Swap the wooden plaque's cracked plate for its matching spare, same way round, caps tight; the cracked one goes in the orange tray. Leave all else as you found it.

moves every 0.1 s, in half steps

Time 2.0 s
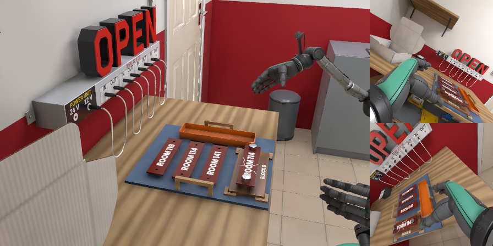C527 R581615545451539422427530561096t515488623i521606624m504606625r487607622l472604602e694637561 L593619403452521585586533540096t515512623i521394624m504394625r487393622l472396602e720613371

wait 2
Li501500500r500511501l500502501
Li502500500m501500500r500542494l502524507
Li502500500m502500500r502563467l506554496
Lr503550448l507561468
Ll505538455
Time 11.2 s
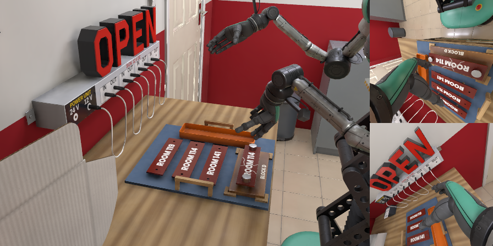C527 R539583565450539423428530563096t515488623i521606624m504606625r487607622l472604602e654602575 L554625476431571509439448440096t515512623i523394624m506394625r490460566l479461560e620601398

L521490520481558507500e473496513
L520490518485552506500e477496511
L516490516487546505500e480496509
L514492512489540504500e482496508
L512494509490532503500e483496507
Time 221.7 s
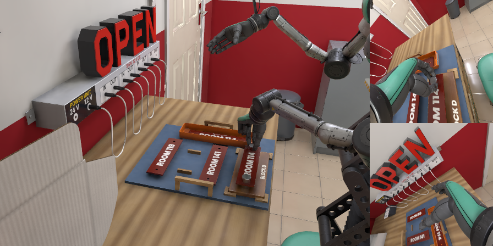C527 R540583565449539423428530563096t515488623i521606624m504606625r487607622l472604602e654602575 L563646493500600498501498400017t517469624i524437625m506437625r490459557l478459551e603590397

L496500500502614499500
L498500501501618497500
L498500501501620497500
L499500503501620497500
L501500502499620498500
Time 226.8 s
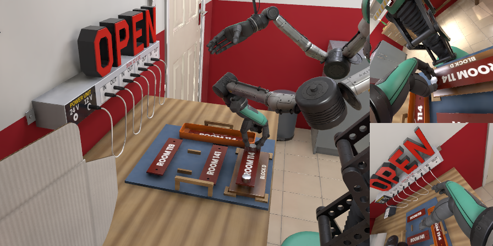C527 R539583565450539423428531563096t515488623i521606624m504606625r487607622l472604602e654603575 L562646494500600501400500506018t515470624i524436626m506438624r490459561l479460555e582582432

L501502497497516499500t499500500i500499500m500499500
L501502497498480501500t499501500m500498500
L502502499498452501500t500502500i500498500m500498500e506506466
L499502498500424500500t500502500i500497500m500497500
L499500498500404500500t500505500i500494500m500495500r500500501
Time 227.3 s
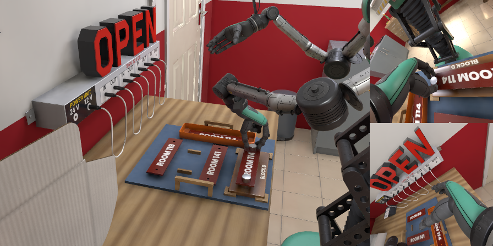C527 R539583565450539423428530563096t515488623i521606624m504606625r487607622l472604602e654602575 L562646494500600500401500484023t515473624i524434626m506435624r490459561l479460555e583583428

L501500497500392500500t500505500i500494500m500494501r500500502l500500502
L500498500503390501500r500501503
L500498500503390501500m500497501r500501503
L499498498503390501500t500496500i500504500m500501501r500501503l500501503e548506412
L499500498503390501500t500494500i500507499m500504500
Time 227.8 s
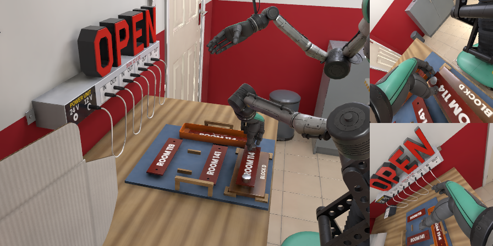C527 R539583565450539423428530562096t515488623i521606624m504606625r487607622l472604602e654602575 L562646493500600499456499410032t515477624i524429626m506429625r490460565l478461558e594588406

L500500500503392501500i500507499m500505500
L503498501503408501500t500495500i500506500m500505500
L501496502503426501500t500496500m500505500
L500498500501456502500t501497499i499501499m500501499
Lt502492497i499503498m500502498r500499498l501499498
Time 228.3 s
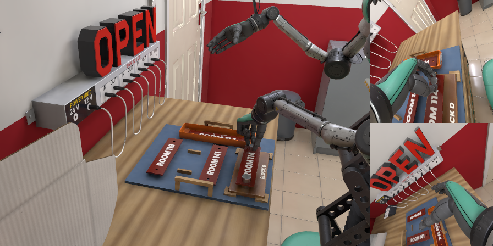C527 R540583565450539423428530563096t515488623i521606624m504606625r487607622l472604602e654602575 L562646493500600500526500403020t514471625i524436626m506436625r490460566l478461560e604589395

Lt502489496i499504498m500503498r500500497
L499500503500500500500t502490497r500500497l501499497
Lt502490498i499505499r500500497
Lr500500497l501500498
L501500502500510500500t503484495i499508498m499505498r500500497l500500498
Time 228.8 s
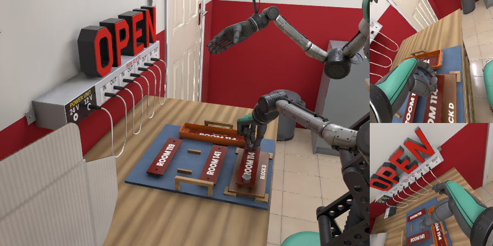C527 R539583565450539423428530563096t515488623i521606624m504606625r487607622l472604602e654602575 L562646493500600500527500404018t514470624i524436625m506437624r490460561l479460556e604590395

L501500502500524500500t504479493i498510497m499507498r500500497l500500498
L499500503500542500500l500500498
L501502502500556500500i498510497r500499497l500499498
L501504502499562498500t501487496i499508498m501503499l500499498
L501504502499562498500t498493499i500505499m501499501r500499499
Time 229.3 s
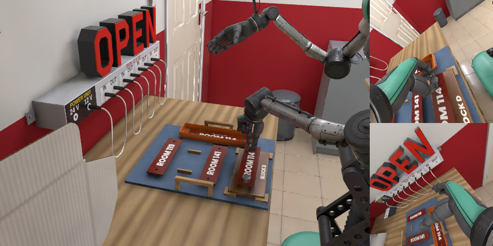C527 R539583565450539423428530563096t515488623i521606624m504606625r487607622l472604602e654602575 L562646493500600500486500401014t518467623i523436625m506440624r490459557l478459552e598587398

L503504501499554498500t496497499i500505499m501497501r500499501l500500501
L504504500500540500500t495496499r500500503l501501502
L504504500500524500500
Lt495495499i500503499m500501500r500500502l501500502
Lm500501500
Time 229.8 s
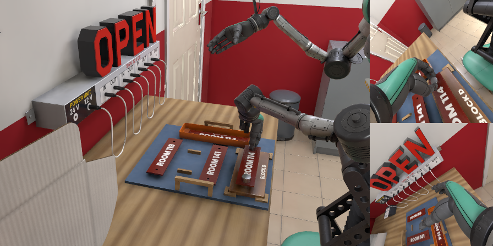C527 R540583565450539423428530563096t515488623i521606624m504606625r487607622l472604602e654602575 L563646493500600500462500407016t515468624i524438625m506437625r490459561l479460555e595587403

Lr500500501l500500501
L498506501500504500500
L498506501500526500500
L500506500499554498500
L501506502497584499500
L501506502497606499500
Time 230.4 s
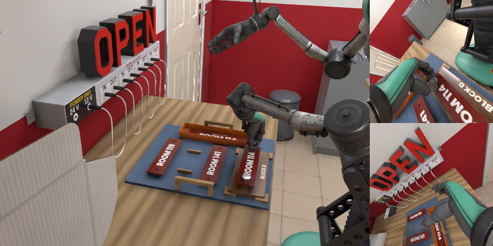C527 R540583565449539423428530563096t515488623i521606624m504606625r487607622l472604602e654602575 L562646493500600500434500424016t515468624i524437625m506437625r490459561l479460555e590586411

L501506502499618498500
L502504499499618498500
L502504499497604499500
L502502499498584501500t499495498i499503499
L502502499497550499500t500498500i500501500
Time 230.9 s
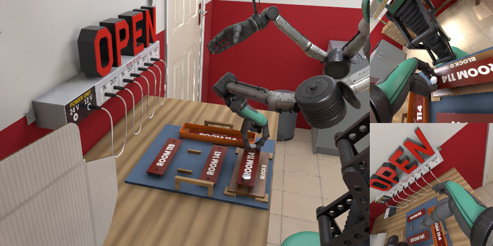C527 R539583565450539423428531563096t515488623i521606624m504606625r487607622l472604602e654602575 L562646494500600500400500505018t514470624i524436625m506437625r490459561l479460555e582582432

L502500499499516498500t501500500i500499500m500500499
L499500498500480500500t500501500m500499500
L499500498500452500500t499501500i500498500m500498500
L499500498500424500500t499502500i500497500m500497500e513514439
L500500500502404499500t500505500i500495500m500495500
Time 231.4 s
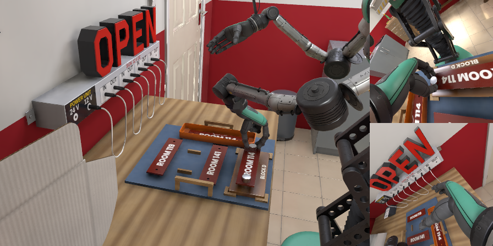C527 R539583565450539423428531563096t515488623i521606624m504606625r487607622l472604602e654602575 L562646494500600499401500483023t514472625i524434625m506435625r490459561l479460555e583583428

L501498497503394501500t501506500i500495500m500494501r500500502l500500502
L501498497503392501500l500501503
L499498498501390502500r500500502
L500500500502390499500t500495500i500502500m500503500r500501503l501501503e547504414
L501498502503390501500t500493500i500505500m500506500
